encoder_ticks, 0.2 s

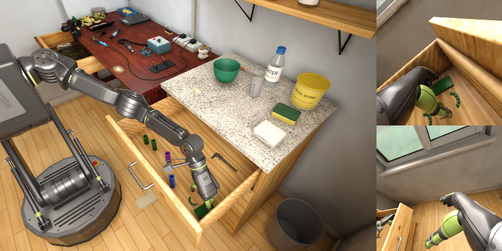R joints 74 33 -38 98 -113 87 -91, 559 -85 371, 4 77 -64, 93 -27 -26, 96, tips 15 -12 123, 21 106 124, 4 106 125, -13 107 122, -28 104 102. L joints 60 35 -36 36 64 -53 -20, 667 421 32, 0 -6 -100, -100 10 0, 60, tips 15 5 124, 16 -98 125, 6 -44 74, -10 -40 66, -21 -39 60. Torso joints 243. Camera 880 182 766, -53 44 -73, 64 77 0
2892,2422,1615,3167,757,3035,1013,96,15,-12,123,21,106,124,4,106,125,-13,107,122,-28,104,102,2725,2445,1633,2456,2771,1441,1819,60,15,5,124,16,-98,125,6,-44,74,-10,-40,66,-21,-39,60,243

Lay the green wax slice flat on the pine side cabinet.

2892,2422,1615,3166,757,3035,1013,96,15,-12,123,21,106,124,4,106,125,-13,107,122,-28,104,102,2731,2435,1633,2434,2772,1448,1807,60,15,5,124,16,-98,125,6,-44,75,-10,-40,65,-21,-39,60,243
